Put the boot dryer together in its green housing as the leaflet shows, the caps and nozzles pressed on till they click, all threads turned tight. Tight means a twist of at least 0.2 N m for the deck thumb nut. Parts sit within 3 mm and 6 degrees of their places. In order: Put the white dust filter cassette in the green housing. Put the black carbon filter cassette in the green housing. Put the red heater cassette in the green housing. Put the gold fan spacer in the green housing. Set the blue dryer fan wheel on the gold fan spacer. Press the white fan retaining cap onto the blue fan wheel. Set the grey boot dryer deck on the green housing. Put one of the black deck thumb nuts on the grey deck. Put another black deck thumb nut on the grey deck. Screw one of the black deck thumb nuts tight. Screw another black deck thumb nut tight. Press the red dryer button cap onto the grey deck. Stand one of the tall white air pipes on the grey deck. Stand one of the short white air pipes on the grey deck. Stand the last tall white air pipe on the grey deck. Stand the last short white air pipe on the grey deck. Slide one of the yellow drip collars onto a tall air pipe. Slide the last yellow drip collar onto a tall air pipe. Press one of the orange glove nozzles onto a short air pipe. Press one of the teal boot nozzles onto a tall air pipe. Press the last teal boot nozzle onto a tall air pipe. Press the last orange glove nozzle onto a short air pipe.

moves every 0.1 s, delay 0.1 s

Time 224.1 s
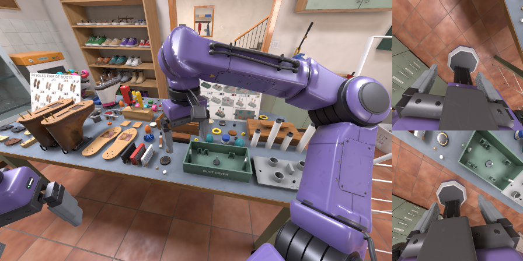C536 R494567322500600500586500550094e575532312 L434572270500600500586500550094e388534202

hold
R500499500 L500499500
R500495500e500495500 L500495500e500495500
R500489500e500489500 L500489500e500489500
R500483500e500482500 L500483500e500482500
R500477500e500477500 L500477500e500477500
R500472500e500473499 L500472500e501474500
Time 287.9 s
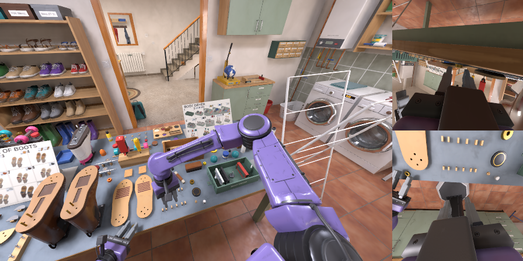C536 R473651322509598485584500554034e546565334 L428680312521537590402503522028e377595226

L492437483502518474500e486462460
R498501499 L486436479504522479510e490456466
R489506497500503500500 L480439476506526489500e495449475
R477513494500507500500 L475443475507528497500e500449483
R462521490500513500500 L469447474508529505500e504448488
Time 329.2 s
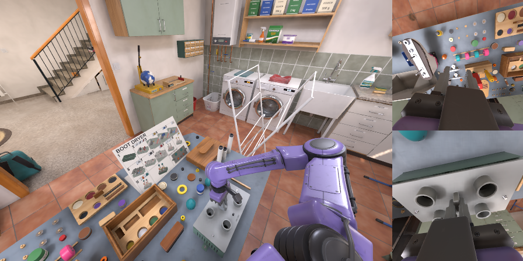C536 R532665324521597485560500580011e596577320 L327598262500600500587500550038e386537202

R500505500
R500505500
hold
R500499500
hold
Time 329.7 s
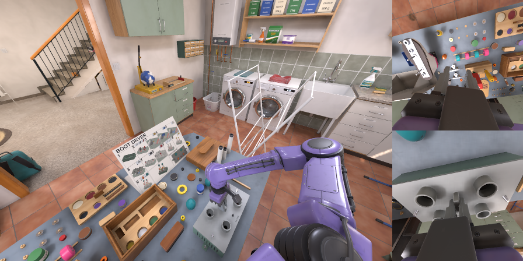C536 R532667324521597485560500580011e595578321 L327598262500600500587500550038e386537203

R500499500
hold
hold
hold
R500498500500500500515 L491507504502497501500
R500497500 L481516510503494502500
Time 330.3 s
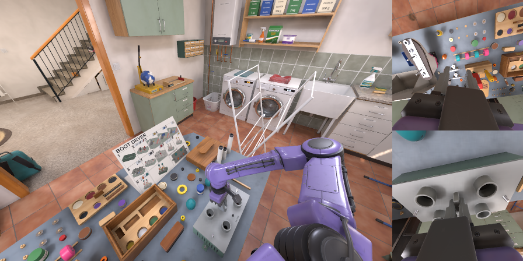C536 R532667323521597485560500580025e595578321 L327598262500600500586500551038e386537203

R500489500 L470530515505491503500
R499478499499501499500 L463542519506488505500
R496462498496507495500 L463553519508486506500
R492450496491513490510 L466559517508485507500
R484444494487519486500 L471562514508485507500
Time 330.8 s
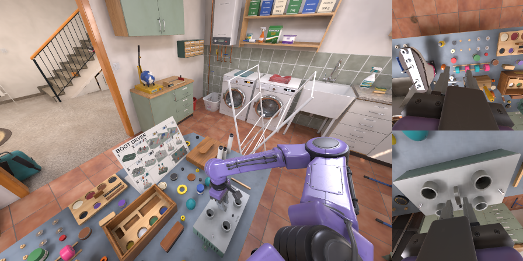C536 R531659323522596482563500578036e596576320 L315613268495600507578500563038e382544210

R476443492484521484500e461467520 L475564512508485508500
R469447491483521485500e457467519 L479567510508485508500
R467454491484519487500e458472516 L483568508507485508500
R472466492487516491500 L486568506507485508500
R479477494490512494500 L489568505506485509500
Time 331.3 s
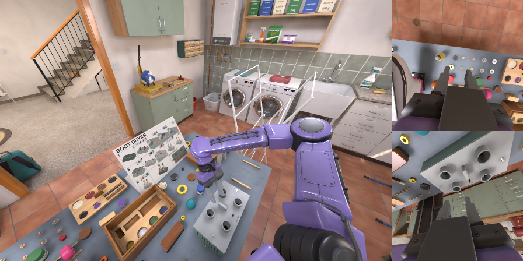C536 R520636320531582453583500555036e580562327 L305643273481597515561500579038e377557218

R488487497 L491568504506485509500
R495494499497503498500 L493567503505485509500e499532519
L494564502505486509500
L496558501505487508500
L497546500504490507500
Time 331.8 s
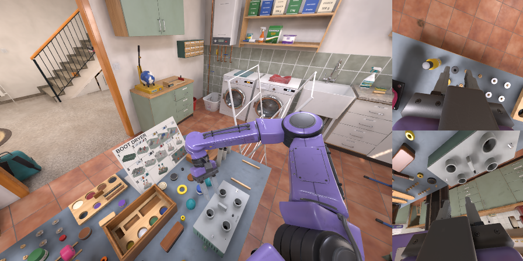C536 R517633319531579447586500550036e576560328 L302668274467593516545500589038e376568224

L499533500503492505500
L500518501
hold
L500502500
hold
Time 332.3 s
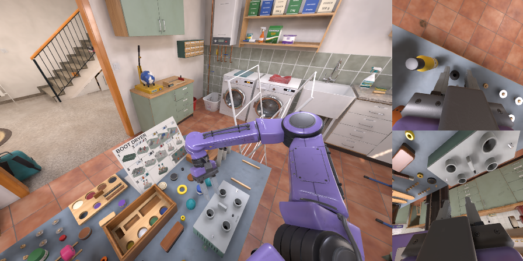C536 R517633319531579447586500550036e576560328 L301679275461591516537500593038e377576230

hold
L498507498
L497514497
L497518496
L499517498
L500512499
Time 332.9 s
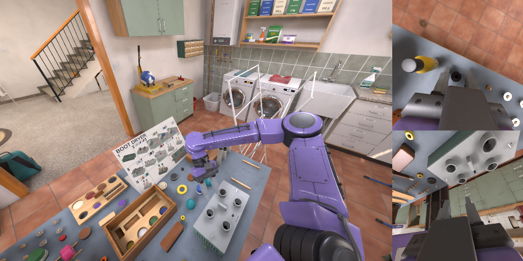C536 R517633319531579447586500550036e576560328 L300683274461591516537500593038e377580230

hold
R500500500
L500499500500500500462
hold
hold
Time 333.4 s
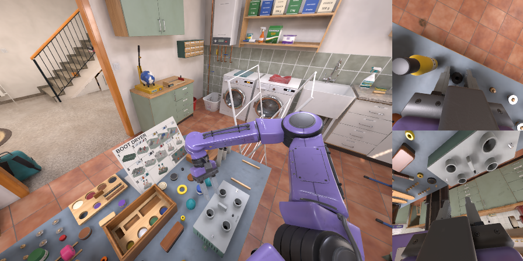C536 R517633319531579447586500550036e575560328 L301686274461591516537500593026e377583230

hold
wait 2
L505490503500501501500
L512479506500503500500
L526466513500506500500
L538460517500508500500
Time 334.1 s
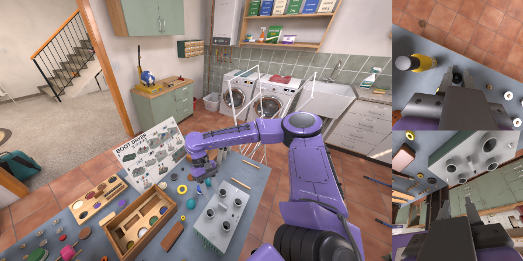C536 R517633319531579447586500550036e576560329 L303682275461591517539500592025e378579230

L547457521500510500500
L551457522499511500500
L553458523499511500500
L553460523499511500500
L554460524500511499500
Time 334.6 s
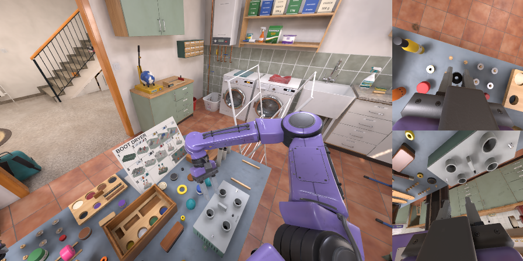C536 R517633319531579447586500550036e575560329 L324663285464590523554500584025e387551235

L554461524500511499500
L555460525500511499500
L555461525499511500500e530464498
L555461525499511500500e530467496
L555462526500512500500e529469494
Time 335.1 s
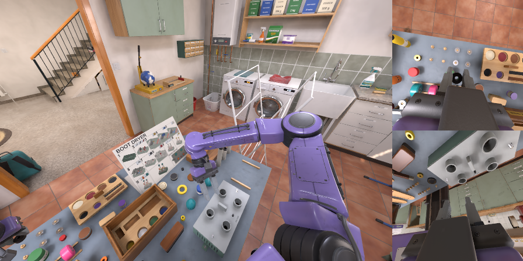C536 R516633319531579447586500550036e575560329 L344648294467590528565500576025e397537236

L555462525500512499500
L556462526500512499500
L556462525500511499500
L555462526500511500500
L552464524500511500500
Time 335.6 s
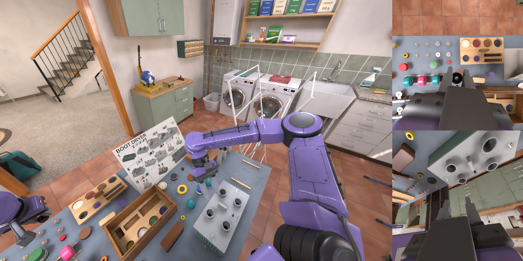C536 R517633319531579447586500550036e575560329 L369630305473590533577500564025e411523232

L548467522499510500500
L538474517499508499500
L527482512500505499500
L514490507500503499500
L506496503
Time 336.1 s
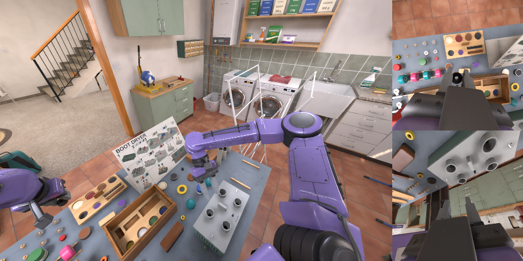C536 R516633319531579447586500550036e575560329 L384620311476591535583500555025e417519230

L502499501500501500500
hold
hold
L500499500
hold
B499500500
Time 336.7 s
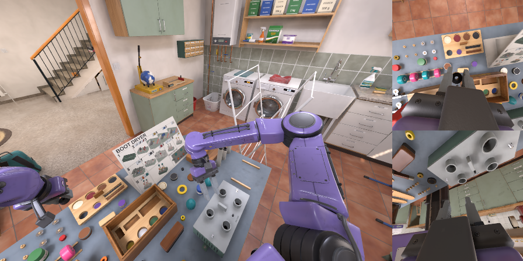C536 R516633319531579447586500550036e575560328 L385620312477591535584500555025e418518229

B493500501
B482500502
B468500500
B456501496
B446501496
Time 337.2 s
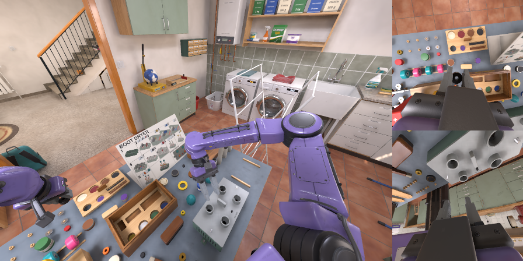C537 R517633318531578446586500550036e576560329 L385620311477591535584500555025e418518230

B439501499
B435501501
B434502501
B436502503
B441502504
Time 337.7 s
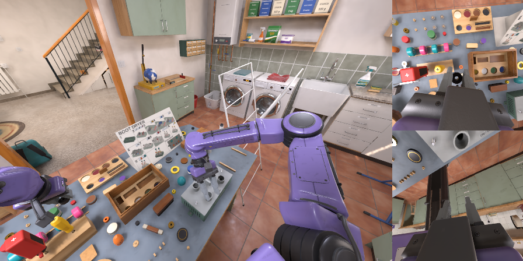C536 R517633319531579447586500550036e574560332 L385620312477591535584500555025e416518232

B450501506
B460501506
B473501505
B486502502
B496502497
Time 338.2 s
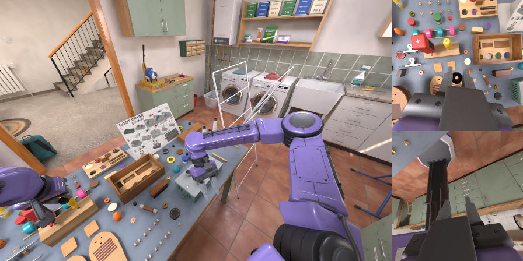C536 R516633319531579447586500550036e575560330 L384619312477590536584500555025e417518230

B501502485
B501502468
R502500500 L502500501 B500502452
B500502440
L504498500 B500502432
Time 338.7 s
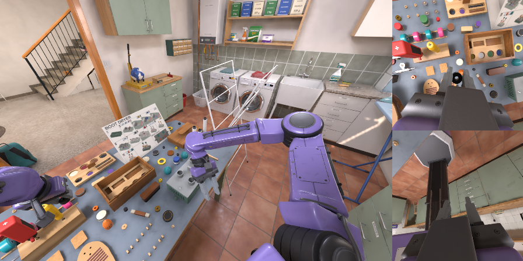C536 R517633319531579447586500550036e576560329 L385620312477591535584500555025e418518229

B500502427
R500500500 B500502425
B500502428
L500500500 B500502434
B500502443
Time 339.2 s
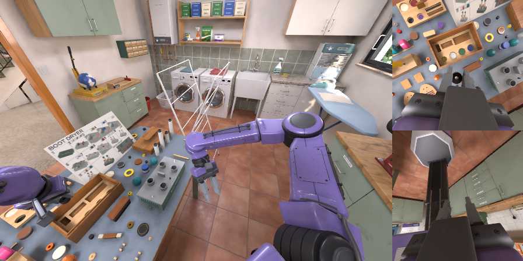C536 R517633319531579447586500550036e573560330 L385620312477591535584500555025e418518227

B501502455
R498500500 L499500499 B501502470
L498500498 B501502486
R497500500 L497500497
hold
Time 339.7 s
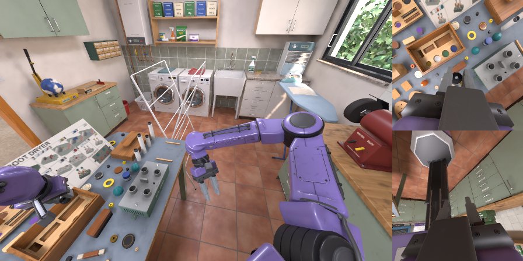C536 R517633319531579447586500550036e576560328 L385620312477591535584500555025e418518229

L499500499
hold
hold
Le496501498 B500500500
L500500499e485503492
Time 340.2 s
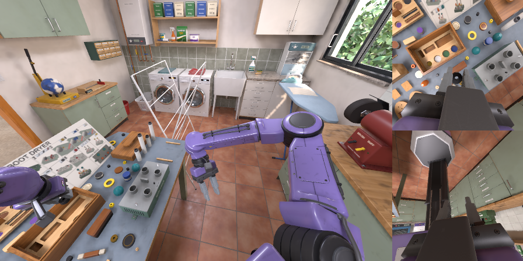C536 R517633319531579447586500550036e575560328 L385620312477591535584500555025e418518229

Le473507486
Le464512482
Le459517481
Le456522480
Le454528480
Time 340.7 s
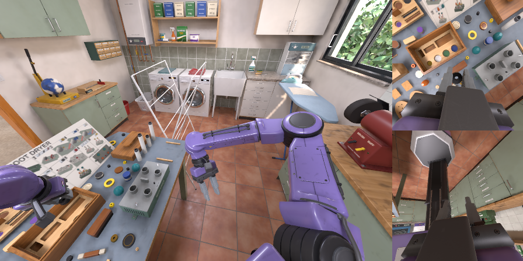C536 R517633319531579447586500550036e576560328 L385620312477591535584500554025e404523223

L500500500e454534480
Le455539481
L501500501e460542484
L506506503500498500500e475530497
L515514507500494500500e493514514
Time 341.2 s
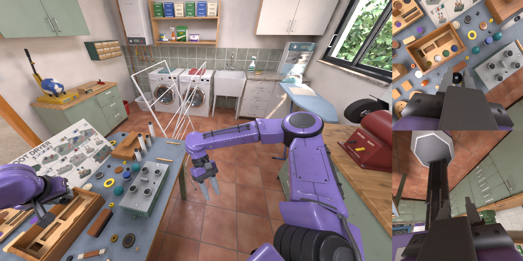C536 R517633319531579447586500550036e576560329 L385620312477591535584500555025e387538216

L528524513500490500500e511499533
L540533518500487500500e523495548
L546539520500486500500e531496557
L548542521500485500500e535501560
L547543520501484500500e538507559
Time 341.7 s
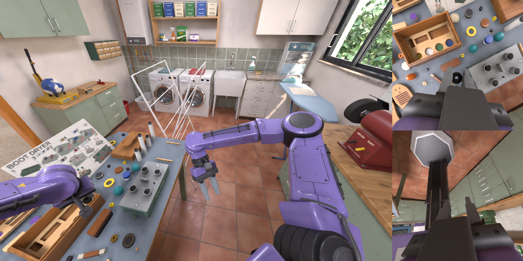C536 R516633319531579447586500550036e575560328 L400633319471591530573501569025e395538234

L547543519501484500500e540513557
L547544519501484500500e542519554
L547544519500485500500e543525551
L543543518500485500500e541529545
L538540516500487500500
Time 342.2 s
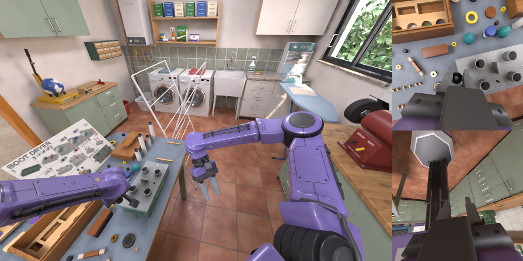C536 R517633319531579447586500550036e575560328 L417650326465591523557501582025e409544253

L528533511501489499500
L519525507501492499500
L509515503
L504507501
hold
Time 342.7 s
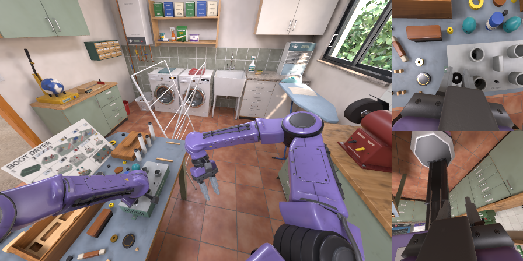C536 R517633319531579447586500550036e575560328 L427662330463591519545500589025e421553265

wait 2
L500501500
L499503499
L499505499
L499506498
L500507499
L500507499
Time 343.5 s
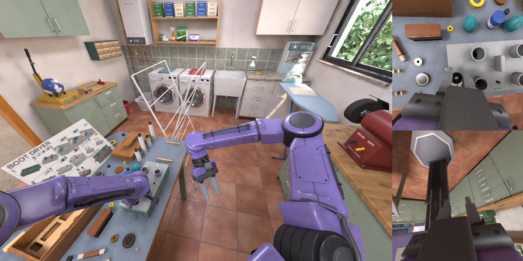C536 R517633319531579447586500550036e575560328 L427664330463591519545500589025e421555266

L500506500
L500506500
L500508500
L499501501
L500501500
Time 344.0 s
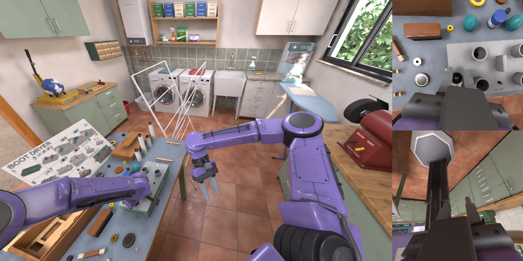C536 R516633319531579447586500550036e575560329 L427665330462590520545500589025e422555267

hold
hold
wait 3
L500502500
L500504500
L500507500
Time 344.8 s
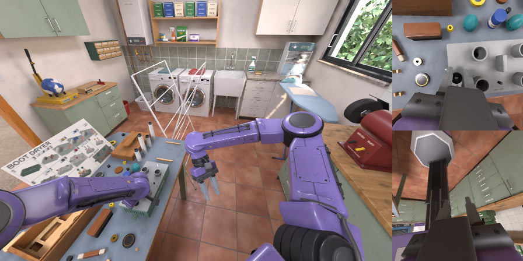C536 R517633319531579447586500550036e575560329 L427665330463591519545500589025e422555266

L500509500
L500511500
L500501500
hold
L499499501
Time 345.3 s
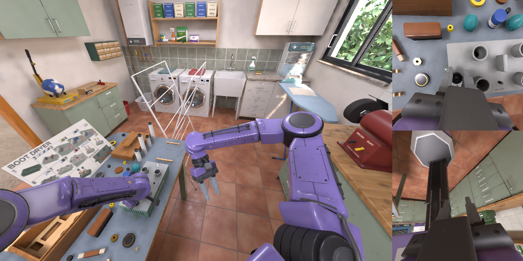C536 R516633319531579447586500550036e575560329 L427665330462590520545500589025e422556267

hold
hold
hold
L500494500
L500490501
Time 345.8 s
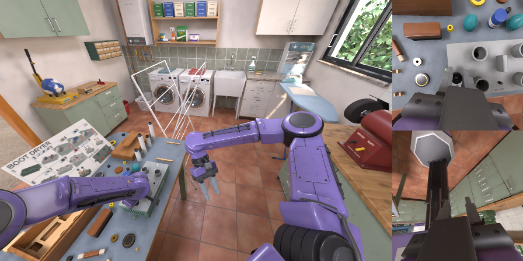C536 R517633319531579447586500550036e575560329 L427665330463591519545500589025e422555266

L500490501
hold
L500497499
hold
hold
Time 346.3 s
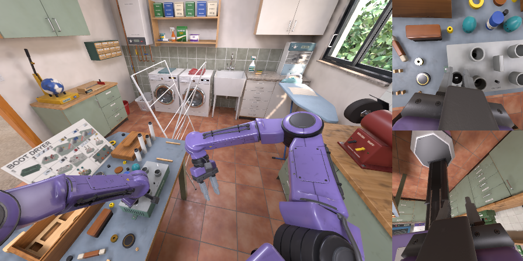C536 R517633319531579447586500550036e575560329 L427662330463591519545500589025e422553265

hold
L500500500499500499500
L499501500498500497500
L499501500498500495500
L499501499498500494500
L499500499498500494500
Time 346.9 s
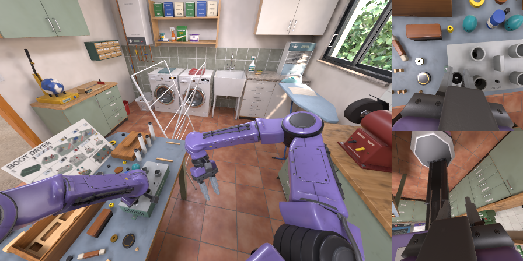C536 R516633319531579447586500550036e575560328 L427662330465592518545500589025e420554265

L500500499498500495500
hold
hold
hold
hold
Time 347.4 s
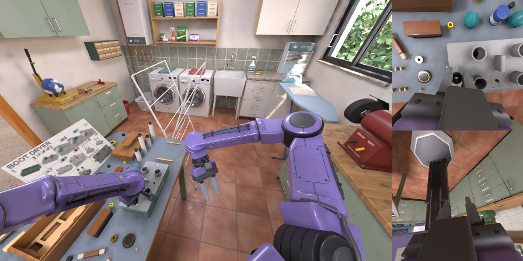C536 R517633319531579447586500550036e575560328 L427662330471594515545499589025e417554264

L499502500
L500504500
L500506500
L500507500
L500507500
L500506500e498507502
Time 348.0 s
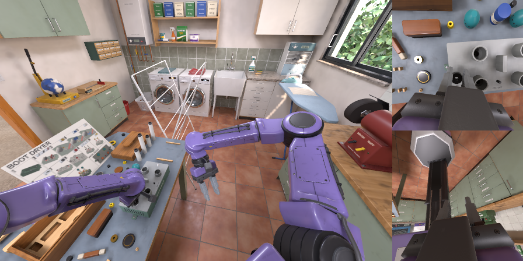C536 R517633319531579447586500550036e575560328 L427664330471594515545499589025e417556264

L500506500
L500506500
L500507500
L500508500
L501507500
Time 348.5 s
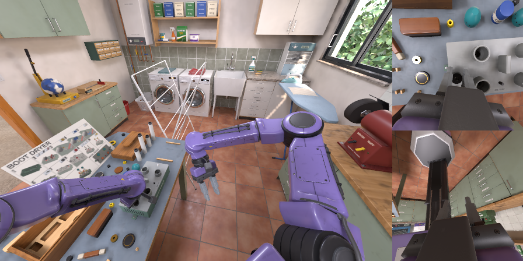C536 R517633319531579447586500550036e576560329 L427666330471594516545499589025e417558265

L501505500
L501504499
hold
hold
L500500500
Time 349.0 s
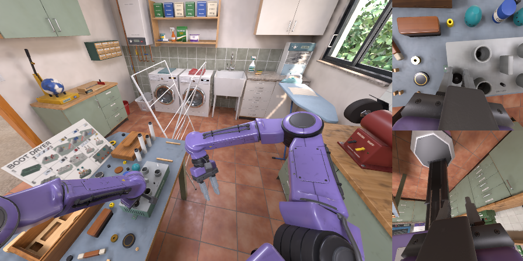C536 R517633319531579447586500550036e575560329 L426668330470594516545499589025e417559266

hold
hold
L501500500
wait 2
L501500499500500500510
L502497499
L503488497499502499500
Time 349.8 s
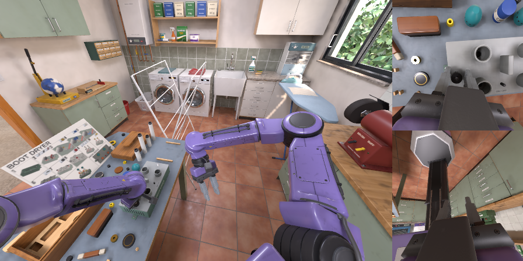C536 R517633319531579447586500550036e576560328 L427668330471594515545500589035e418558265

L505478492498504497500
L514471479497508494500
L523470464495511492500e479471476
L532472452493515490500e476472472
L535474446492516489500e475476471
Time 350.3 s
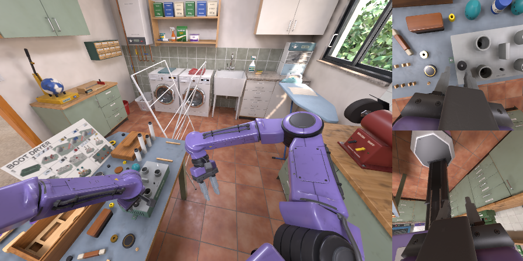C536 R517633319531579447586500550036e575560328 L433657320480597514555500583035e412549258

L537476444491517489500e478480473
L537478443491517490500e480484474
L535480446491516491500e483488478
L531483450491514492500e486492481
L524486461492511494500e490494487
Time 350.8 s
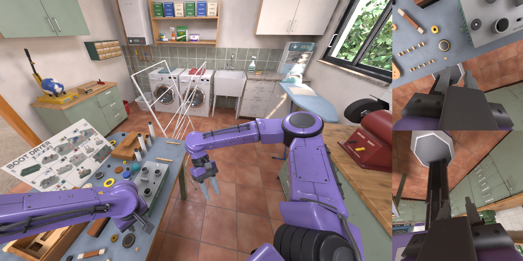C536 R517633319531579447586500550036e575560328 L447649300494600506572500570035e405542249

L517491472494508495500e493497491
L510495484e496499496
hold
hold
hold
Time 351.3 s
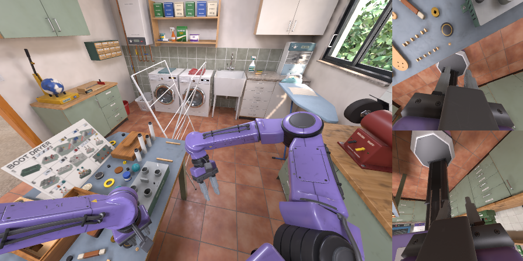C536 R517633319531579447586500550036e575560328 L453646290500600500578500563035e402541246

hold
B503500496
B513500486
B526499470
L499501504499501500500 B540498453
R500502506 B551497440
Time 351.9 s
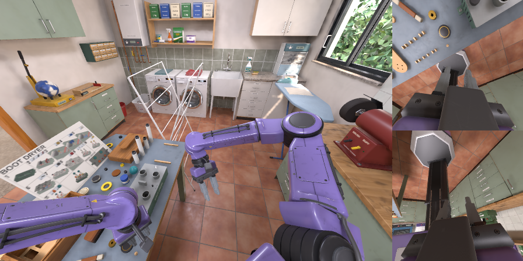C536 R516633320531579447586500550036e575560331 L452645291500600501578499563035e401541248

R501502505 B560496432
B564496427
B564496427
L502499499 B561496430
B556496435
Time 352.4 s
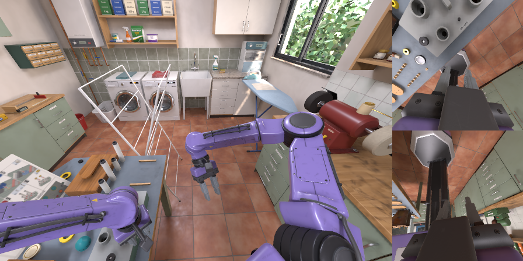C536 R517633319531579447586500550036e576560328 L453646291500600500578500562035e402541245

B548497446
B536498461
B522499477
R500498495 L500499496 B508499493
B503499506
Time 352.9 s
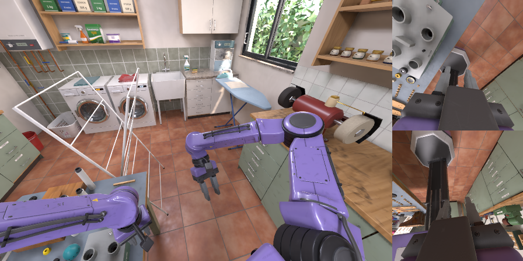C537 R517634318531578446587500550036e576560326 L453646290500600499578501562035e403541244

B504499515
L499500499 B509500524
R497501504 L497501503500499500500 B512500534
B516500544
R497500501 L498500500 B519500552
